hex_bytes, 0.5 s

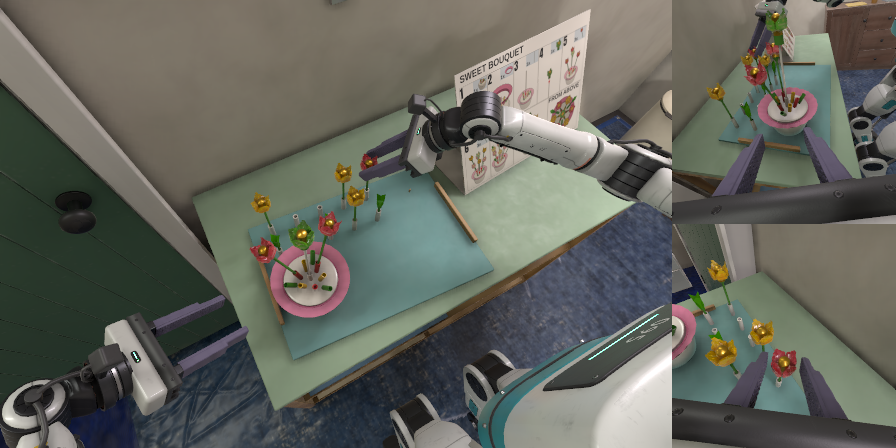R 61 615 477, -64 74 20, 31 1 95, 50. L -198 599 138, 62 56 55, 67 0 -75, 60. Camera 765, -2 88 47, 100 2 0

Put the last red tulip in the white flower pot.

7F77FF80C800800800C2D800800800800800800870
